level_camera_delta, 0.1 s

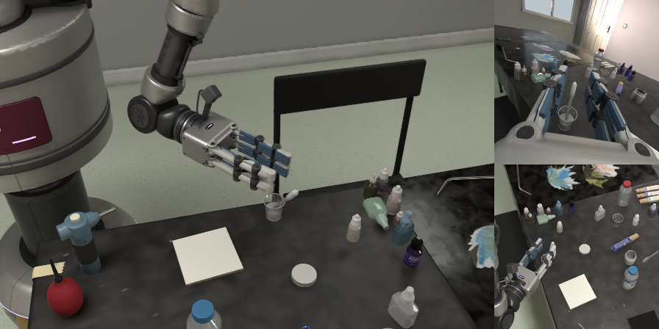R 41 537 622, 83 9 -55, -55 0 -83, 38. Camera 1299, 0 65 76, 100 0 0

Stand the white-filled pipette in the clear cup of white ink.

R497485501500500500500
